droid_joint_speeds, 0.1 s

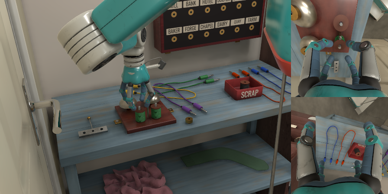R joints 58 -2 -43 57 40 -97 -37, 483 14 981, 0 0 -100, 0 100 0, 126, tips 0 -73 123, 72 0 123, 0 72 123, -72 0 123. L joints -21 54 3 105 53 -80 83, 234 531 883, 1 -1 -100, -19 -98 1, 44, tips 0 29 123, 29 0 123, 0 -28 123, -29 0 123. Torso joints 619. Base. Camera -566 302 1324, 86 22 -45, 22 -97 -5

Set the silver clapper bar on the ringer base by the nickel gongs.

[0.01, -0.01, 0.00, -0.02, 0.00, 0.00, 0.00, 0.00, 0.000, 0.000, 0.000, 0.000, 0.000, 0.000, 0.000, 0.000, 0.000, 0.000, 0.000, 0.000, -0.26, 0.10, 0.47, -0.27, 0.29, -0.07, 0.12, 0.65, 0.000, 0.000, 0.000, 0.000, 0.000, 0.000, 0.000, 0.000, 0.000, 0.000, 0.000, 0.000, 0.000, 0.000, 0.000, 0.00]
